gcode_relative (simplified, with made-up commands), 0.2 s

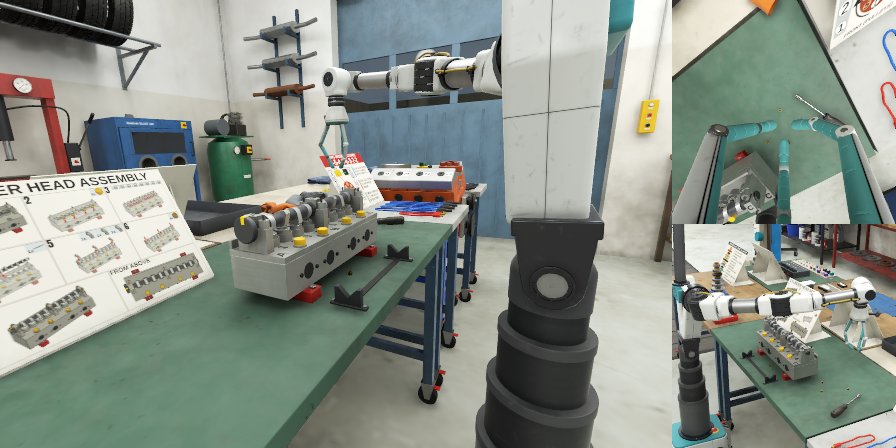R 670 -517 1017, 0 0 -100, -86 -50 0, 27, tips 0 -20 200, 17 10 200, -17 10 200. Base. Camera 21 511 1083, 53 -82 -23, -84 -54 -4

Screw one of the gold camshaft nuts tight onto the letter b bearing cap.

G91 G1 X-0.7 Y0.6 Z-5.8 A0.1 B0.0 C0.3 S25.8
M100 (thumb) 0.0 1.5 0.0
M100 (index) -1.6 -1.1 0.0
M100 (middle) 1.7 -0.5 0.0
